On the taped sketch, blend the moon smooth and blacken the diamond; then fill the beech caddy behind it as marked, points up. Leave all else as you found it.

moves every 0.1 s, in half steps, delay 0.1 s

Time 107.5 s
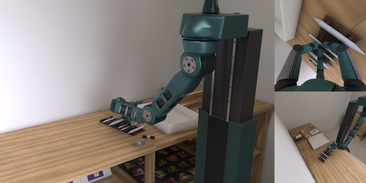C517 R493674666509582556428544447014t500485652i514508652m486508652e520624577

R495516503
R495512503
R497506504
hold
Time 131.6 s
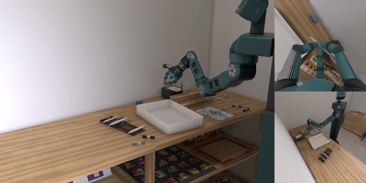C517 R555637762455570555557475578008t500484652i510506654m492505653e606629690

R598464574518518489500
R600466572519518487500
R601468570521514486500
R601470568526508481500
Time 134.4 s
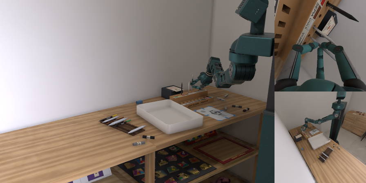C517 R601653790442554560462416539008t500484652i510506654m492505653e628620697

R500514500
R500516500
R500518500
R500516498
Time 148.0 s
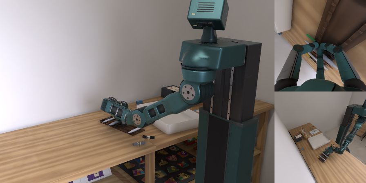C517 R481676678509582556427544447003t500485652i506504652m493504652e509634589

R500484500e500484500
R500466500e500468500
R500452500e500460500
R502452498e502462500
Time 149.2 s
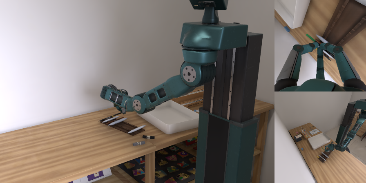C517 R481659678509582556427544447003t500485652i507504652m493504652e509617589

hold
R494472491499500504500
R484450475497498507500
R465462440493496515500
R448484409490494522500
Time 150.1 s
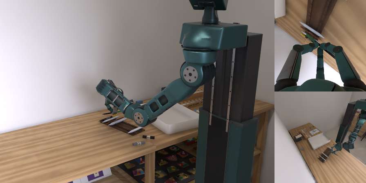C517 R466652650484587547425520437003t500485652i507504652m493504652e511630573

R459500384481482527500
R461498383481480525500
R462494381481480527500
R461492383481482527500
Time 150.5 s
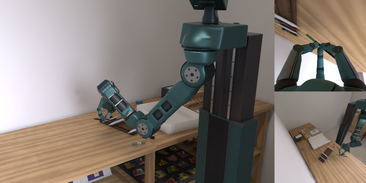C517 R456651624461587532433497426003t500485652i507504652m493504652e515637563

R459492384481482527500
R457490384478482528500
R457488384478484528500
R457488384477484526500
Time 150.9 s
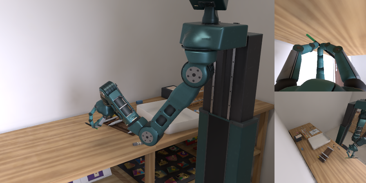C517 R446649598441579513446473420003t500485652i507504652m493504652e518641555

R461486385477484524500
R463484385477486524500
R465484383477486522500
R469482382476484520500
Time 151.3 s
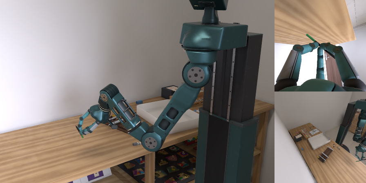C517 R437646572427568494462452421003t500485652i507504652m493504652e519643548

R471480385476486518500
R473480393477488516500
R478484410481490513500
R484486432484492507500
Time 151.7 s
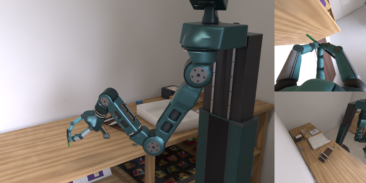C517 R431641547420555477476435428003t500485652i507504652m493504652e519644542

R491492462491494504500
hold
hold
hold
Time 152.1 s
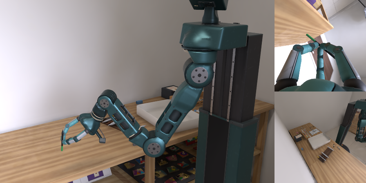C517 R429640540419551471480431431003t500485652i507504652m493504652e519644541

hold
hold
B496500496
B488500490
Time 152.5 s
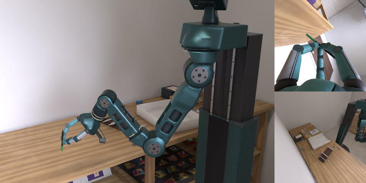C517 R429640541419552472480431431003t500485652i507504652m493504652e520644542

B480500482
B472501475
R505496505 B464501467
B457501462
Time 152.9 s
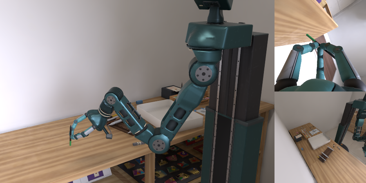C517 R438640559417552478475431432003t500485652i507504652m493504652e529644553

R502498502 B451502457
B446502451
B441503447
B436503442
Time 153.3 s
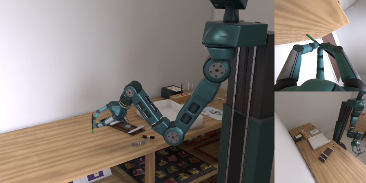C517 R461640591415552490465431437003t500485652i507504652m493504652e549644572

R504498501 B433504440
B431504438
B430504437
B430504438
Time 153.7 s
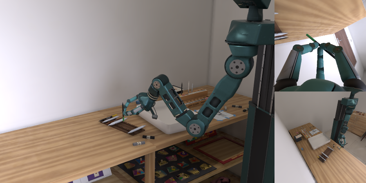C517 R497640628415551506454431445003t500485652i507504652m493504652e580644592

B431504437
B433504439
B436504442
B439504446
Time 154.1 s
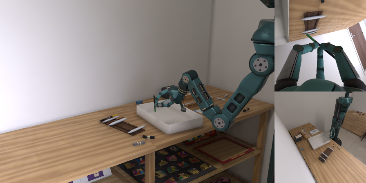C517 R538639656417551522445430454003t500485652i507504652m493504652e613644605

B443503450
B449503456
B455502460
B462502467
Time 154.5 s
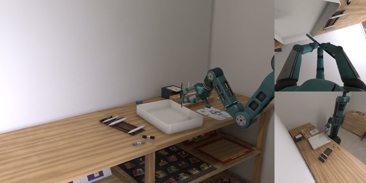C517 R574639673421551534439430463003t500485652i507504652m493504652e640644612

B470502474
B477501480
R494502499 B485501489
R494500497 B493501495
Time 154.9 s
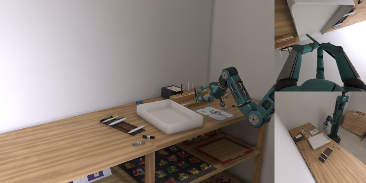C517 R590639678423551539436430467003t500485652i507504652m493504652e653644613

B501501493
B509501484
B516500470
R497502504 B522500457
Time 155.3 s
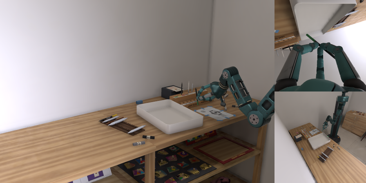C517 R590639681425551542435431469003t500485652i507504652m493504652e651644615

R499502504 B527499447
B532499437
R502502502 B537498429
B541497423
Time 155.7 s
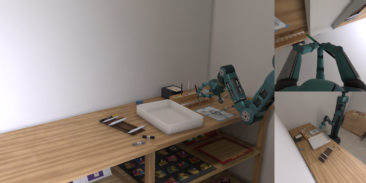C517 R596639701433551553431431480003t500485652i507504652m493504652e644644625

B544497418
B545496416
B546496415
B545496418
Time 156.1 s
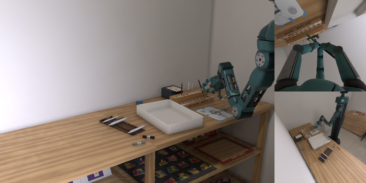C517 R609640727447552568428431497003t500485652i507504652m493504652e638644642

B544496422
B542496426
B538496433
B534497442
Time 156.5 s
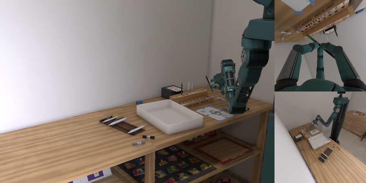C517 R627640749464552578429431513003t500485652i507504652m493504652e636644659

B529497453
R500498498 B523498463
B516498474
B509498486
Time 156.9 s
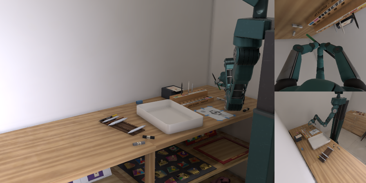C517 R638640759473552581431431521003t500485652i507504652m493504652e637644668

R499498496
hold
hold
hold
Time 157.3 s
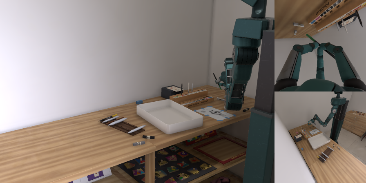C517 R638639759474551582431431522003t500485652i507504652m493504652e636644669

hold
R467504504499496508500 B500500500
R430508503497492516500
R399510505494488519500
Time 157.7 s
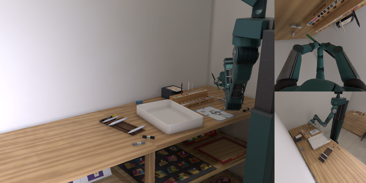C517 R631640760469551580435427521003t500485652i507504652m493504652e635644669

R381512506494484523500
R373510502491484527500
R374508498489484526500
R373504502487484526500
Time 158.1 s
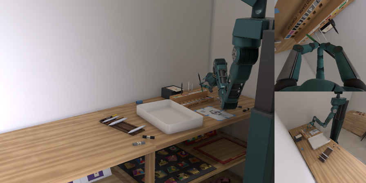C517 R604643760451548572447417519003t500485652i507504652m493504652e628643671

R372500508483486525500
R376492519479486523500
R386492523478486520500
R409504519481490515500
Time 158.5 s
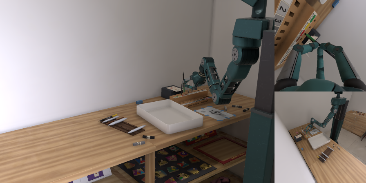C517 R576642763436548560460413527003t500485652i507504652m493504652e620636680

R439518513486494510500
R470526507
R492528500500498502500
R502520498
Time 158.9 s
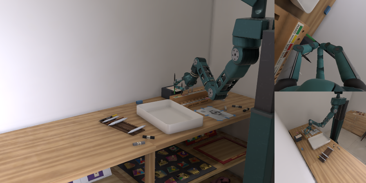C517 R567647765432548555463413531003t500485652i507504652m493504652e617634682

hold
hold
hold
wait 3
R498504502502500502500
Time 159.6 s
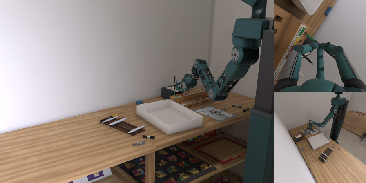C517 R568648765432548555463412531003t500485652i507504652m493504652e617634682

R497508504503500505500
R500512502
R500514500
R500516500
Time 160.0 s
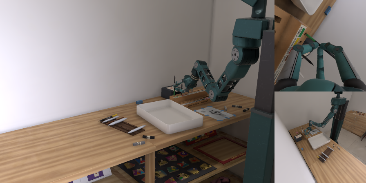C517 R567650765431546555465411529003t500485652i507504652m493504652e618635680

R500518500
R500522500
R500528500
R500528500
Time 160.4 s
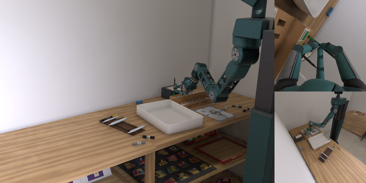C517 R567654765431546555464411529003t500485652i507504652m493504652e618636679

R500526498
R500520500
R500516500
hold
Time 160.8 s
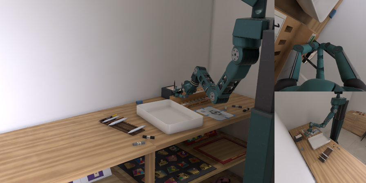C517 R567660765431546555464411529003t500485652i507504652m493504652e618637678

hold
R500500500
hold
Ri507504500m493504500
hold
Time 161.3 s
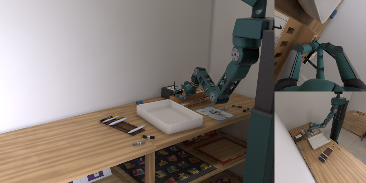C517 R567660765431546555464411529004t500485652i507504652m493504652e618637678

Ri507504500m493504500
Ri506504500m494504500
Ri502501500m498501500
hold
